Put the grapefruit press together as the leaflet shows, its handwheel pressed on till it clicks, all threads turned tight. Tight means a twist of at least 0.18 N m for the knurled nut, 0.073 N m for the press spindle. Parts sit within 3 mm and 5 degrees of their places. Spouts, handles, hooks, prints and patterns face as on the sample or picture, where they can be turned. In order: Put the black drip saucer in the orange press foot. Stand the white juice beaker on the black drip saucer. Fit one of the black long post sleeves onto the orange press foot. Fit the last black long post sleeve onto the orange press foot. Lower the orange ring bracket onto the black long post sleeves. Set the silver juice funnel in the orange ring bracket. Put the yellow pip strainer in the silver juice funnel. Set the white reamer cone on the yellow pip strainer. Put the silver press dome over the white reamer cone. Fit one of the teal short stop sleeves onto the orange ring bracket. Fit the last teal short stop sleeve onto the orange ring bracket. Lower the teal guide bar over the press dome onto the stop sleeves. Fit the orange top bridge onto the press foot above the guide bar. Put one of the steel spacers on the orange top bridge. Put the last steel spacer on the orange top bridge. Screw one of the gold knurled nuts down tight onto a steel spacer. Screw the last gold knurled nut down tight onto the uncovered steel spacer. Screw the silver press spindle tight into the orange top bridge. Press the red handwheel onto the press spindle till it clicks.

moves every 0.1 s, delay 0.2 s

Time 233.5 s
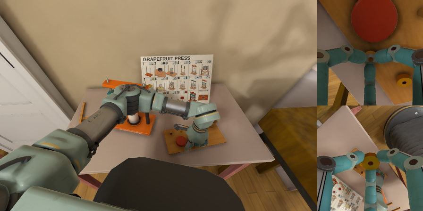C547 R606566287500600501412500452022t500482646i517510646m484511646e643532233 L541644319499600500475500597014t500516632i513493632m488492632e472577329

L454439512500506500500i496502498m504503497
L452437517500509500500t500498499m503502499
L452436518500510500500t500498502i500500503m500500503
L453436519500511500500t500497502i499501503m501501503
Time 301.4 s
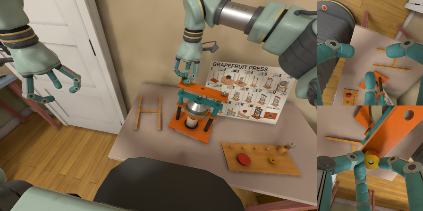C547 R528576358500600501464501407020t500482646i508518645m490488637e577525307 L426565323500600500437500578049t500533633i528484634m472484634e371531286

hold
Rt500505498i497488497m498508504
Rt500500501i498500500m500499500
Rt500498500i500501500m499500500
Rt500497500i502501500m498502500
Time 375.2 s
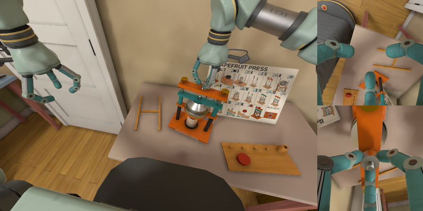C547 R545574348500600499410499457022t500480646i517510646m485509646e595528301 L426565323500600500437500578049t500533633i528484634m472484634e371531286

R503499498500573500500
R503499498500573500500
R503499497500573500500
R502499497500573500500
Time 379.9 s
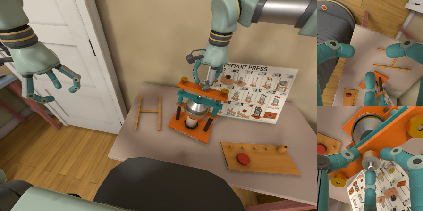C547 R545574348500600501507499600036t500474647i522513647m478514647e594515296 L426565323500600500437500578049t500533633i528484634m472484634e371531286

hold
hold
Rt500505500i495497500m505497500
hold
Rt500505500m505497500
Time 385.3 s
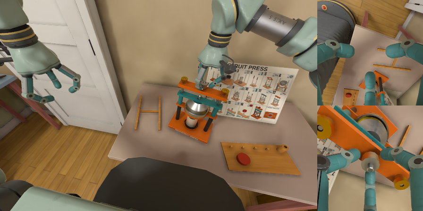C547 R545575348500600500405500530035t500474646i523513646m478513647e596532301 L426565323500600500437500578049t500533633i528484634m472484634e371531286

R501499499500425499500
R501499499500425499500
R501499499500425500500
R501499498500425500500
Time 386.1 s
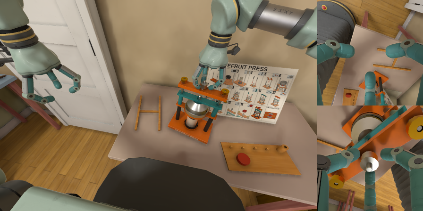C547 R545575348500600500498500400036t500474647i523513646m478513647e596524299 L426565323500600500437500578049t500533633i528484634m472484634e371531286

R501499499501425500500
R501498499500424499500e496495500
R501499499500424499500
R500499498500425499500
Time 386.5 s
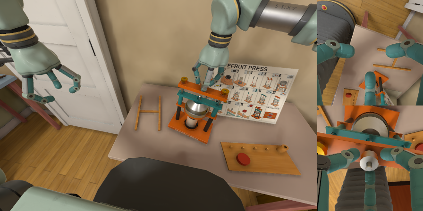C547 R545575348500600501575501434036t500474647i523513646m478513647e596521298 L426565323500600500437500578049t500533633i528484634m472484634e371531286

R500499498500425500500
R501499498500425500500
R501499498500425500500
R501499499500425500500
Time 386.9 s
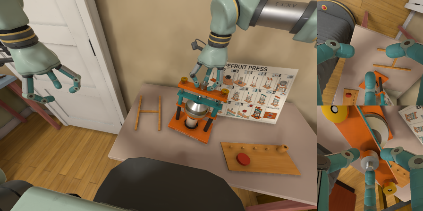C547 R545575348500600501600500504036t500474647i523513646m478513647e595519297 L426565323500600500437500578049t500533633i528484634m472484634e371531286

R501499499500425500500
R501498499500424500500
R501499498500437500500
R501498498501461500500
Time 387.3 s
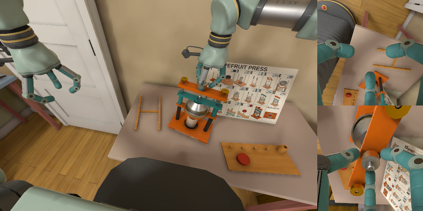C547 R545575348500600500552500585036t500474647i523513646m478513647e595517297 L426565323500600500437500578049t500533633i528484634m472484634e371531286

hold
R501499499500496500500
hold
hold
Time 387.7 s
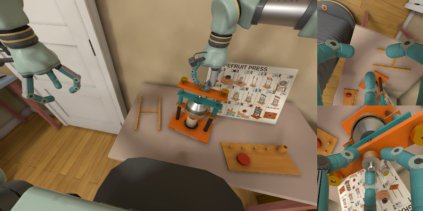C547 R545575348500600501499499600036t500474647i523513646m478513647e595515296 L426565323500600500437500578049t500533633i528484634m472484634e371531286

hold
Rt500505500i497498500m504498500
Rt500506500i496498500m504497500
Rt500506500i496498500m504497500
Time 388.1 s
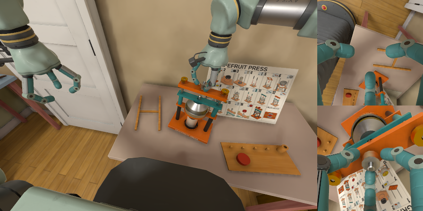C547 R545575348500600500498500600036t500474647i523513646m478513647e594515296 L426565323500600500437500578049t500533633i528484634m472484634e371531286

R501498498501505500500t500503500i496498500m503498500
R501499498501524500500t500504498i496497498m505498498
R501499498500547500500t500507497i492495496m508495496
R501499498500565501500t500505498i493497497m506496497
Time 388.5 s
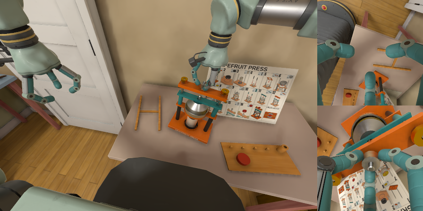C547 R545575348500600500499500600026t500480647i519511647m482510647e594515296 L426565323500600500437500578049t500533633i528484634m472484634e371531286

R501499498500573501500e500509504
R501499498500575501500t500506497i491497496m507495496
R501499498500575500500t500507497i490496496m508495496
R501498499500575500500
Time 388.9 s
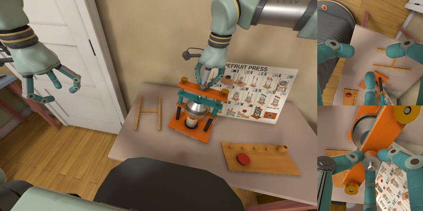C547 R545575348500600501558500581024t500481646i519510646m483510646e595517296 L426565323500600500437500578049t500533633i528484634m472484634e371531286

R501498498500575500500t500508497i488495495m509494496
R501499498500576501500t500509496
R502499498500576501500
R502499498500576501500t500508496i489496495e500511505
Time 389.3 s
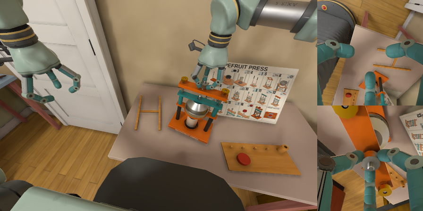C547 R545575348500600500600500508023t500481646i519510646m483509646e595519297 L426565323500600500437500578049t500533633i528484634m472484634e371531286

R502499498500575500500
R501499498500575500500t500508497i490497496m508496496
R501498498500575500500t500509496m509496495
R501499498500575500500t500510496i489495495m511495495
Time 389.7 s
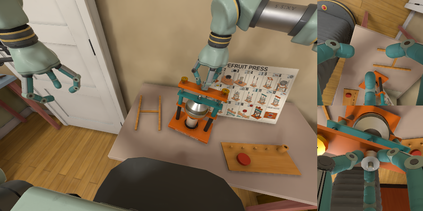C547 R545575348500600501570501429023t500480646i518510646m483508646e596522298 L426565323500600500437500578049t500533633i528484634m472484634e371531286

R501499498500575501500
R502498498500576501500t500511495i488495494m512495494
R502498498500576501500e500514505
R502499497500576500500
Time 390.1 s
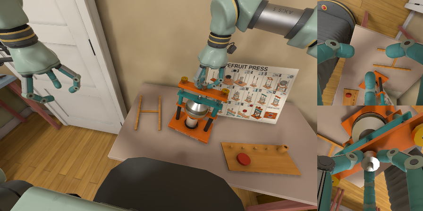C547 R545576348500600501502501400023t500480646i518510646m483508646e596524299 L426565323500600500437500578049t500533633i528484634m472484634e371531286

R501498497500575500500
R501498497500575501500i489493495m513494494
R501498497500575501500i488492494m514493493
R501498497500575501500
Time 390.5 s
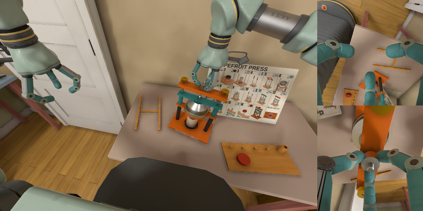C547 R545576348500600501424501435023t500481646i517511645m482509646e597529300 L426565323500600500437500578049t500533633i528484634m472484634e371531286

R501498497499575501500
R501498497500575501500e496517506
R501498498500575501500
R501499498500575500500
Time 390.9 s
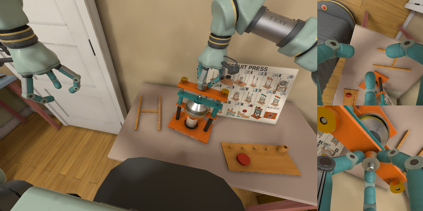C547 R545576348500600501404500527023t500481646i517510646m483509646e597533301 L426565323500600500437500578049t500533633i528484634m472484634e371531286

R501498498500571501500
R500498498500551500500t500509496i488493494m512493494
R501498498500528500500
Rt500507497i490495495m509495495
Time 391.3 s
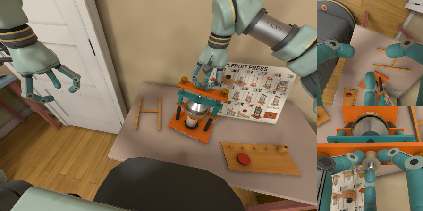C547 R545576348500600501458499591023t500482646i518510646m483509646e596538303 L426565323500600500437500578049t500533633i528484634m472484634e371531286

Rt500506498i492496497m507496497
Ri492496496
Ri491495496
Rt500503499i495498498m504498498
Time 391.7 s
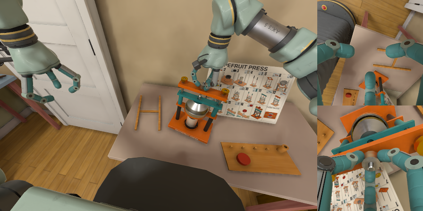C547 R545576348500600501481499598024t500481646i518511646m483510646e596539303 L426565323500600500437500578049t500533633i528484634m472484634e371531286

Rt500500499i500499500m501500500
Rt500498500i501501500m499501500
Rt500497500i502501500m498501500
R500499498500486500500t500496500i503502500m497502500
R500499499500464500500
R500499499500442500500t500497500i501501500m497501500
R501499499500430500500t500498500m498501500
R501499498500426500500
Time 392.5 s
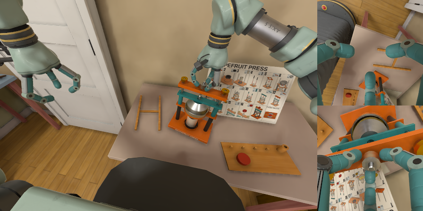C547 R545576348500600501467500595032t500476646i522513646m480512646e596538303 L426565323500600500437500578049t500533633i528484634m472484634e371531286

R501499498500425500500t500499500m499501500
R500498498500425500500e499489498
R501498499500425500500i501500500
R501499499500425500500
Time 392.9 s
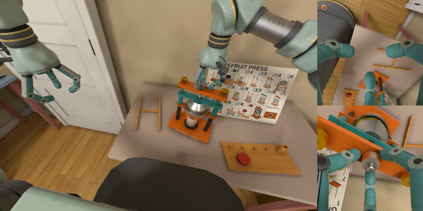C547 R545576348500600501408500540035t500474646i522513646m478513646e596533302 L426565323500600500437500578049t500533633i528484634m472484634e371531286

R501499499501425499500
R501499498501425499500
R501499498501425500500
R501498498500425500500
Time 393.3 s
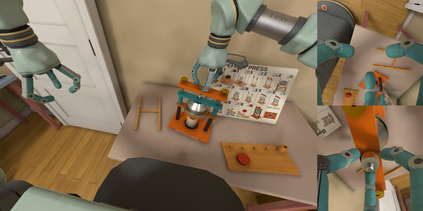C547 R545576348500600500410500456036t500474646i523513646m478513646e596529301 L426565323500600500437500578049t500533633i528484634m472484634e371531286

R501499498500425500500
R501498498500425499500
R500499498500425499500
R500498499500425500500
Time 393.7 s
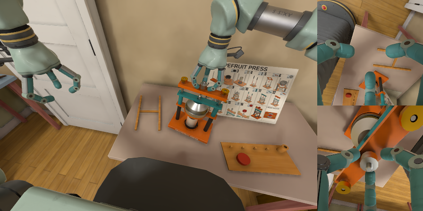C547 R545576348500600501476501403036t500474646i523513646m478513646e596525299 L426565323500600500437500578049t500533633i528484634m472484634e371531286

R501499499500425500500e498497500
R501499499500425500500
R501499498501424500500
R501499498501424500500
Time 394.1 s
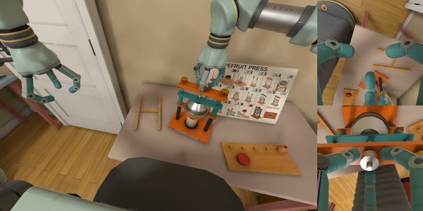C547 R545576348500600500559500419036t500474646i523513646m478513646e596522298 L426565323500600500437500578049t500533633i528484634m472484634e371531286

R501499498500425500500
R501499499500425499500
R501498499500425499500
R501498499501425500500
